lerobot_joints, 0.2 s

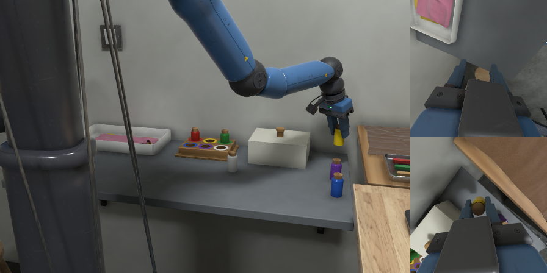R joints 48 31 63 0 -73 0, 491 -671 919, 23 -26 -94, -74 -67 0, 31. L joints 11 -2 116 4 -103 -100, 451 272 953, 20 -3 -98, -98 -1 -20, 56. Torso joints 776. Base. Camera -855 -387 1360, 94 11 -33, 11 -99 -1
{"right_j1.pos": 48.0, "right_j2.pos": 30.5, "right_j3.pos": 63.0, "right_j4.pos": 0.1, "right_j5.pos": -73.1, "right_j6.pos": -0.3, "right_grip.pos": 33, "left_j1.pos": 11.1, "left_j2.pos": -1.6, "left_j3.pos": 115.6, "left_j4.pos": 4.2, "left_j5.pos": -102.8, "left_j6.pos": -99.6, "left_grip.pos": 60, "t1.pos": 775.5, "forward.pos": 0.0, "left.pos": 0.0, "turn_left.pos": 0.0}

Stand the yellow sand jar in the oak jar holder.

{"right_j1.pos": 46.1, "right_j2.pos": 28.2, "right_j3.pos": 70.6, "right_j4.pos": 0.0, "right_j5.pos": -78.3, "right_j6.pos": -0.2, "right_grip.pos": 22, "left_j1.pos": 11.2, "left_j2.pos": -1.6, "left_j3.pos": 115.6, "left_j4.pos": 4.3, "left_j5.pos": -102.8, "left_j6.pos": -99.7, "left_grip.pos": 60, "t1.pos": 775.5, "forward.pos": 0.1, "left.pos": 0.1, "turn_left.pos": 0.0}
